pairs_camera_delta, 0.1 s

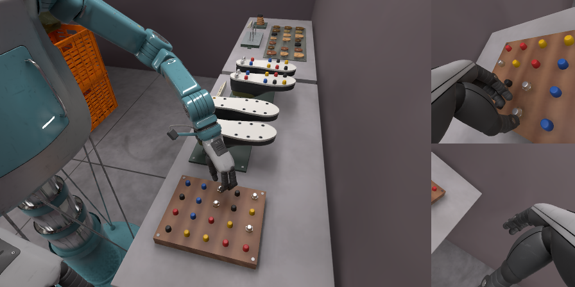R -194 190 308, 1 73 68, 94 22 -26, 96, tips 15 -12 123, 21 106 124, 4 106 125. L 12 108 684, 1 73 68, -63 -52 57, 24, tips 15 -27 124, 24 -67 126, 7 -67 125. Base. Camera 586, -1 -73 -68

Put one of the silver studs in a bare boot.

L: position x=+0 y=+6 z=+4 grip=+1 thumb thumb_x=+0 thumb_y=+0 thumb_z=+0 middle middle_x=+0 middle_y=+0 middle_z=+0
